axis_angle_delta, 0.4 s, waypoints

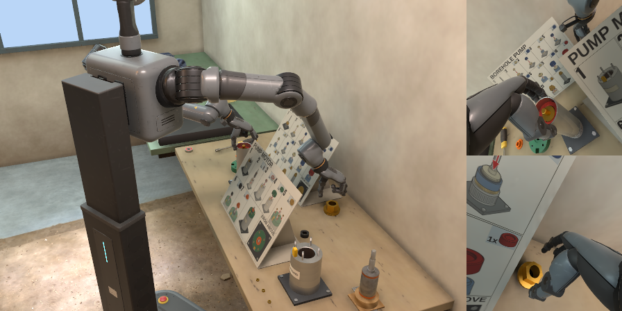R 552 -484 865, -1 -1 -100, 60 -80 0, 50, tips 17 1 124, 28 91 125, 6 44 75, -13 40 66. L 493 -94 979, 0 0 -100, -82 57 0, 57, tips 16 -11 123, 27 -84 125, 6 -84 124, -13 -40 59. Base. Camera -847 -1140 1857, 68 56 -48, 63 -78 -2

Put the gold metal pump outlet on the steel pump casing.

right position: 0.0 0.0 0.0; gripper: 4.9; thumb: 0.0 0.0 0.0; index: 0.0 -0.1 0.0; middle: 0.0 0.0 0.0; ring: 0.0 0.0 -0.1
left position: 0.1 -0.1 0.1; rotation: -0.01 0.00 -1.00 43.1; gripper: 4.3; thumb: 0.2 -1.2 -0.1; index: 0.0 0.6 0.0; middle: 0.0 0.6 -0.1; ring: 0.0 -0.1 -0.2
base: 0.0 0.0 0.0
